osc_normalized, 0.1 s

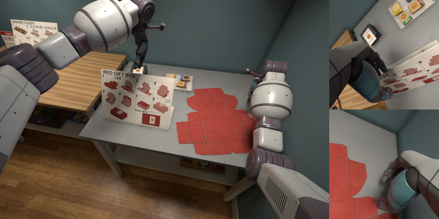R 778 -521 115, -14 9 -99, 83 -53 -16, 44, tips 22 26 153, 30 90 155, 6 91 154. L 784 137 329, -46 31 -83, -87 1 49, 43, tips 22 -26 154, 30 -90 154, 6 -90 155. Base. Head 0 48. Camera 106 0 747, 67 0 -74, 0 -100 0

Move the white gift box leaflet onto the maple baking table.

[0.000, 0.000, 0.000, 0.000, 0.000, 0.000, 0.27, 0.000, 0.000, 0.000, 0.000, 0.000, 0.000, 0.000, 0.000, 0.000, 0.000, 0.000, 0.000, 0.000, 0.000, 0.000, 0.26, 0.000, 0.000, 0.000, 0.000, 0.000, 0.000, 0.000, 0.000, 0.000, 0.008, 0.097, -0.033, 0.000, 0.000]
